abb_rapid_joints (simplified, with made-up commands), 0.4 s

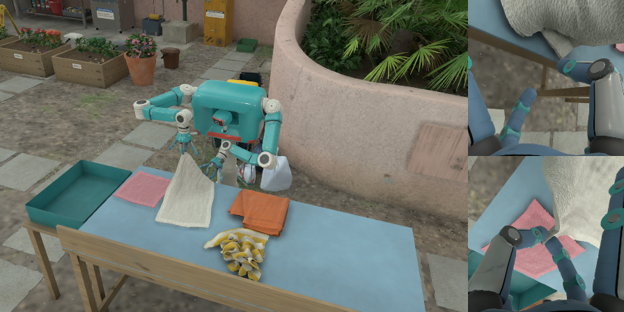R joints 78 48 -61 115 87 -97 83, 410 -153 1010, 7 0 -100, 100 -2 7, 1, tips 0 -7 122, 83 0 119, 0 8 122, -85 0 118. L joints 45 15 -97 116 -16 -91 -88, 318 -36 810, 75 -31 -58, 53 -22 82, 35, tips 0 24 123, 96 0 109, 0 -25 123, -96 0 108. Torso joints 460. Base. Camera 1985 535 2095, -82 -21 -54, -28 96 5
T_ROB_R: MoveAbsJ [77.6,48.2,-61.3,115.4,86.7,-97.1,82.7], v10, fine, tool0;
T_ROB_R: g_MoveTo 0.9;
T_ROB_R: Set_thumb [0.0,-6.7,121.9];
T_ROB_R: Set_index [83.0,0.0,118.8];
T_ROB_R: Set_middle [0.0,7.6,121.7];
T_ROB_R: Set_ring [-85.0,0.0,117.5];
T_ROB_L: MoveAbsJ [45.5,15.1,-97.0,115.7,-16.0,-90.6,-88.1], v10, fine, tool0;
T_ROB_L: g_MoveTo 35.4;
T_ROB_L: Set_thumb [0.0,24.3,122.9];
T_ROB_L: Set_index [96.2,0.0,108.5];
T_ROB_L: Set_middle [0.0,-24.5,123.0];
T_ROB_L: Set_ring [-96.3,0.0,108.4];
Set_torso [460.3];
Set_base [0.0,0.0,0.0];

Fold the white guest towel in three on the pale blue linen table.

T_ROB_R: MoveAbsJ [75.6,48.1,-62.4,116.9,84.5,-95.9,83.6], v50, fine, tool0;
T_ROB_R: g_MoveTo 0.3;
T_ROB_R: Set_thumb [0.0,4.4,114.9];
T_ROB_R: Set_index [84.5,0.0,117.2];
T_ROB_R: Set_middle [0.0,-8.8,111.5];
T_ROB_R: Set_ring [-85.0,0.0,117.7];
T_ROB_L: g_MoveTo 35.8;
T_ROB_L: Set_thumb [0.0,24.1,123.2];
T_ROB_L: Set_index [96.1,0.0,108.7];
T_ROB_L: Set_middle [0.0,-24.7,123.4];
T_ROB_L: Set_ring [-96.2,0.0,109.0];
